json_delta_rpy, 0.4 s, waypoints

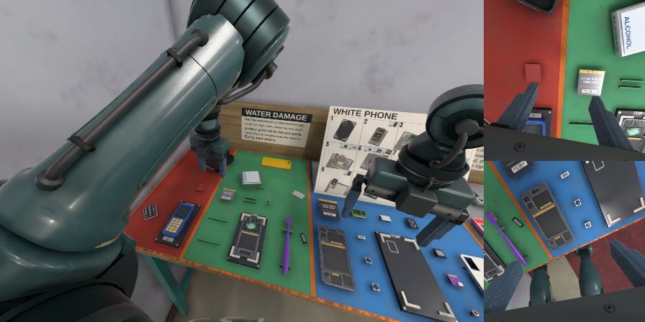R 408 -85 192, 0 0 -100, 0 -100 0, 110. L 467 351 100, 0 0 -100, 8 -100 0, 65. Base. Head 29 37. Camera 106 42 488, 70 39 -60, 49 -87 0

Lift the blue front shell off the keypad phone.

{"right": {"position": {"x": -0.2, "y": 0.0, "z": 0.2}}, "left": {"position": {"x": -154.5, "y": 19.8, "z": -24.1}, "rotation": {"roll": 0.1, "pitch": 0.3, "yaw": 9.0}}, "base": {"forward": -0.1, "left": 0.0, "turn_left": 0.0}, "head": {"pan": -0.2, "tilt": 0.0}}
